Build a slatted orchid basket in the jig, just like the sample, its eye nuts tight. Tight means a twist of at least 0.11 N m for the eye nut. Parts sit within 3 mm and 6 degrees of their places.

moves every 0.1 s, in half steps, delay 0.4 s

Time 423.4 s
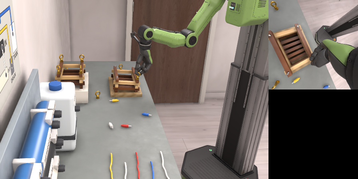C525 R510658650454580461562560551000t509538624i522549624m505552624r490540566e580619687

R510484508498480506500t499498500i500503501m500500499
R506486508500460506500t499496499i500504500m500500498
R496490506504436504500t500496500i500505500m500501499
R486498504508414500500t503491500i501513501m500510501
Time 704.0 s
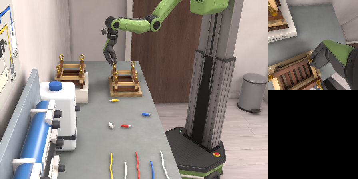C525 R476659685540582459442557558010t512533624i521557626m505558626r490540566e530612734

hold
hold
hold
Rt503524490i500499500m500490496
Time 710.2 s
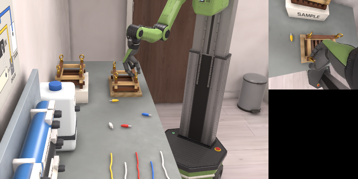C525 R508659648549583473428556540027t514526625i524567625m506568626r490540566e543619712

hold
Ri498493500m499490499
Rt501512498i499493500m500492499
Rt501517496i499493500m500494499
Rt502522494i500496500m500491497
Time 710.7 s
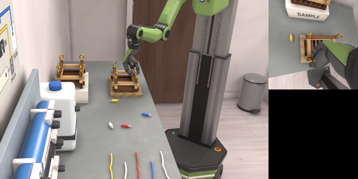C525 R508659648549583473428556540015t515533625i522564626m505562625r490540566e543619712

Rt502525491i500496499m501487494
Rt501524491i500495498m501486492
Rt500522492i500493498
Rt498521492i499492497
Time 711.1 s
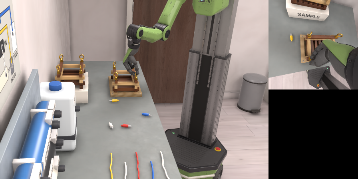C525 R508658648549583473427556540006t516536626i521556626m504557626r490540566e543619712

R500504500t498520492i499491497m501486492
hold
R501502498500502500500
R502502501500508500500
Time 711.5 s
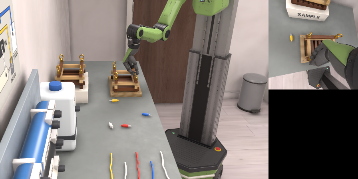C525 R508658648549583473427556540004t516536626i521555626m504556625r490540566e543619712

R502502501500516500500
R503502504500526500500
R503502504497534501500
R504502502497538501500
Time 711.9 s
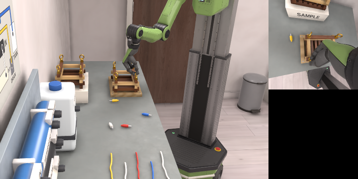C525 R508659648549583473428556541004t515534626i521552625m506553623r490540566e543619712

R505502503496538500500t499516495i501509502m498498501
R506502501496534500500t501524491i501511503
R506504501498528499500t504531487i501510503
R504504500498522499500t506536484i500501500m499495499
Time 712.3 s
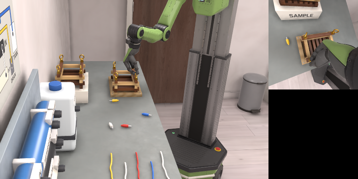C525 R508659649542583463437556553004t514532626i521549624m506553623r490540566e544620714

R502504501498516499500t507536483i500496499m499495499
Rt508536482
hold
hold
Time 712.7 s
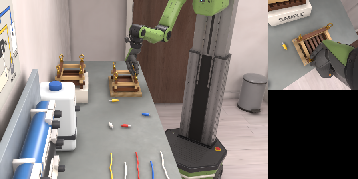C525 R508658649532582453449557565010t512534625i522559627m504559627r490540566e545621715

hold
hold
R496506504
Rt502503501i499498499m501493498
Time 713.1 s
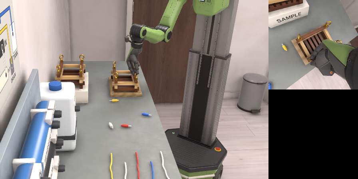C525 R508658648530582451452557566007t512537624i522555626m502563628r490540566e546622715

Rt505503502i498495499m499496500
Rt503503501i499498500m500498500
Rt501505497i501502500m500502500
R499502497500502500500t501504497i501505501m500504500
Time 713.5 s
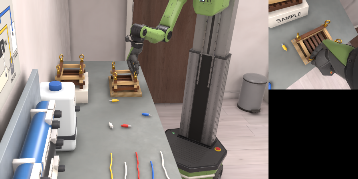C525 R509658648530582451452557566002t511541623i522556626m502560628r490540566e546622715

Rt501502498i501506501m500505500
Rt501500499i500507501m499505500
Rt503496499i500510500m500506499
R498498499t505492500i501508500m503505499
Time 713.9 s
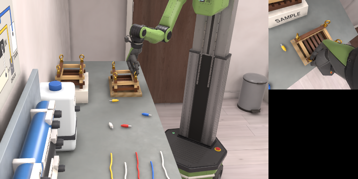C525 R508659649530582451453557567005t510536625i521554625m501559628r490540566e546622716

Rt506492500m504503498
Rt506494501i502502500m503500499
Rt502499500m502499499
Rt500501500
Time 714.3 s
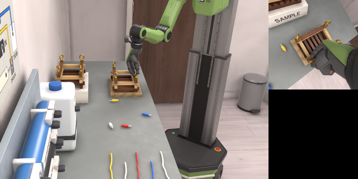C525 R508659649530582451453558567018t510531624i521563626m501566627r490540566e546622716

R500500500t499502500
Rm501500500
hold
hold
R500478500499498502500t500492501i500508500m500508500
